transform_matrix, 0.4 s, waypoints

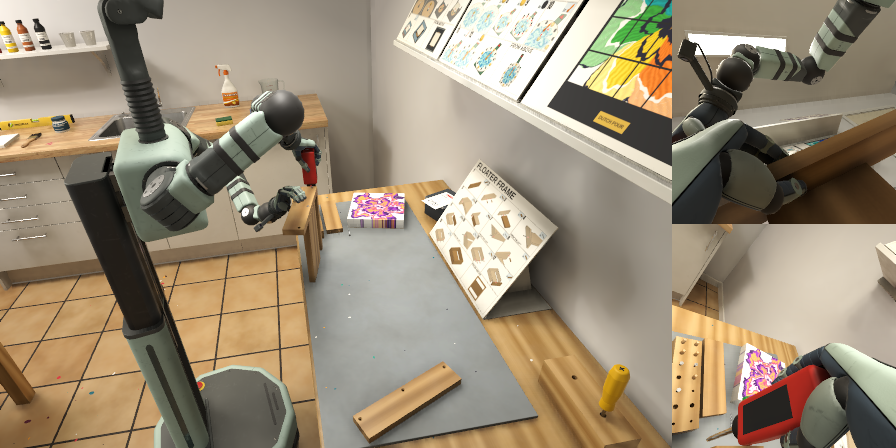R 449 96 298, 10 9 -99, 83 54 13, 27, tips -15 17 97, 17 52 103, 4 62 105, -13 62 102. L 384 -17 232, 44 -90 0, -1 0 -100, 12, tips 11 -26 104, 14 -50 104, 2 -51 105, -12 -52 102. Base. Camera 154 -1069 816, 26 81 -53, 94 -35 -7
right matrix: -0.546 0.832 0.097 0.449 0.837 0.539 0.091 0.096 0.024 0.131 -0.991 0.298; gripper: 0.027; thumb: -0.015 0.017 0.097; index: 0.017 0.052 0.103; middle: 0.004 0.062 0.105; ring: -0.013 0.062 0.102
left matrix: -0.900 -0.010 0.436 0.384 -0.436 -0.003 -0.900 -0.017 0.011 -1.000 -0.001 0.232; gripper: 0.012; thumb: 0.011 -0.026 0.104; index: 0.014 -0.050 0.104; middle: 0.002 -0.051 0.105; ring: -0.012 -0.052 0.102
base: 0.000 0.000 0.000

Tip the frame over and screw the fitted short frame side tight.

right matrix: -0.545 0.833 0.095 0.454 0.838 0.539 0.084 0.108 0.019 0.125 -0.992 0.298; gripper: 0.012; thumb: 0.009 0.064 0.078; index: 0.017 0.031 0.092; middle: 0.004 0.043 0.098; ring: -0.010 0.052 0.100
left matrix: -0.899 -0.012 0.438 0.384 -0.438 -0.005 -0.899 -0.016 0.013 -1.000 -0.001 0.232; gripper: 0.000; thumb: 0.016 -0.060 0.086; index: 0.017 -0.030 0.095; middle: 0.003 -0.043 0.102; ring: -0.011 -0.047 0.100
